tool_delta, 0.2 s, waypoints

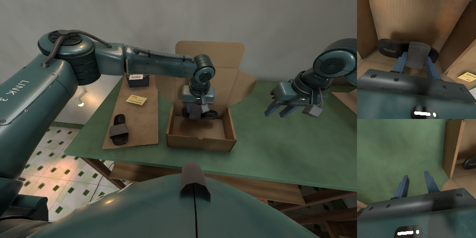R 336 323 317, 2 98 20, -100 0 10, 40. L 71 386 398, 2 98 21, -99 0 11, 45. Base. Head 5 48. Camera 485, 0 74 67, 100 0 0

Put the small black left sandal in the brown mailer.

R500500500 L512500556500500500494 B500500500 E499500
